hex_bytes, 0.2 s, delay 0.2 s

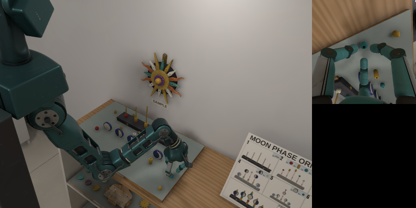R 143 881 749, 0 100 0, -100 0 -2, 30, tips 0 -23 152, 20 12 153, -20 12 152. Base. Camera 952, 5 58 81, 100 -8 0

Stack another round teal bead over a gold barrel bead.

80280087D800800800CD2800800800800800800800800800800800800
